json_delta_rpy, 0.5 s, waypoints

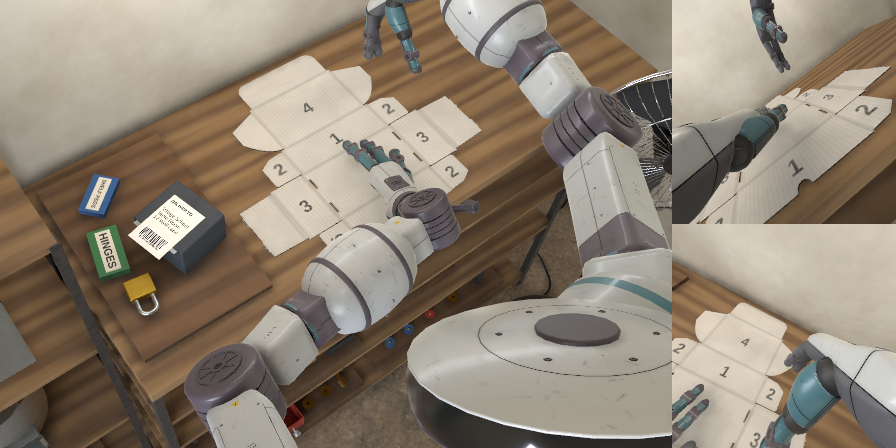R 756 -597 1002, -43 18 -88, 89 -8 -45, 119, tips 21 -12 152, 30 128 154, 6 128 154. L 581 -415 853, 24 -6 -97, -94 25 -25, 35, tips 72 -128 92, 38 -177 119, 6 -190 126. Base. Camera 26 310 2158, 37 -40 -84, -68 -74 5

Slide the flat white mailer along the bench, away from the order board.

{"right": {"position": {"x": 8.2, "y": 3.0, "z": -32.4}, "rotation": {"roll": 0.5, "pitch": 5.0, "yaw": 0.3}, "grip": 0.69, "thumb": {"thumb_x": 0.2, "thumb_y": 18.6, "thumb_z": 0.8}, "index": {"index_x": -0.1, "index_y": -20.2, "index_z": 0.7}, "middle": {"middle_x": 0.1, "middle_y": -20.6, "middle_z": 0.0}}, "left": {"position": {"x": -3.6, "y": 0.3, "z": -48.3}, "grip": 0.29, "thumb": {"thumb_x": -0.1, "thumb_y": 0.0, "thumb_z": 0.0}, "middle": {"middle_x": -0.5, "middle_y": 0.3, "middle_z": 0.3}}, "base": {"forward": -0.1, "left": 0.1, "turn_left": 0.0}}
